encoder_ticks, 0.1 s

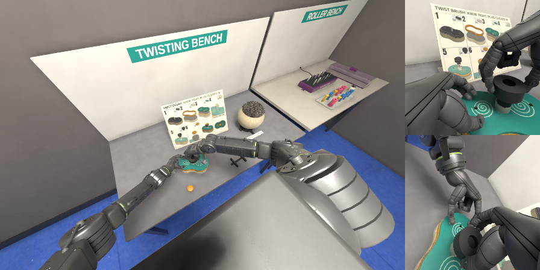R joints 20 45 -52 95 46 -38 -1, 458 -182 103, -1 0 -100, 77 64 -1, 43, tips 6 10 104, 23 65 105, 6 67 105, -8 33 49, -18 33 44. L joints 40 5 -90 49 30 4 73, 479 -132 68, -14 -70 -70, -95 29 -10, 34, tips 11 -20 104, 20 -66 106, 5 -68 106, -8 -34 55, -18 -33 50. Torso joints 927. Base. Head -31 52. Camera 114 -39 790, 53 -32 -79, -52 -85 0
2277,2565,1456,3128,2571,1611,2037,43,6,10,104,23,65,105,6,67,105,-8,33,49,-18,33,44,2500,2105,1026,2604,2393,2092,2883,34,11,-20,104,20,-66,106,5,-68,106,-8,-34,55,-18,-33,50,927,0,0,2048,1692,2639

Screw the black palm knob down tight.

2276,2563,1462,3127,2562,1608,2051,28,26,52,88,18,46,101,4,48,99,-8,33,49,-18,34,44,2494,2093,1023,2579,2391,2101,2880,51,0,0,102,20,-66,106,3,-63,104,-8,-34,55,-17,-33,49,926,0,0,2048,1693,2639
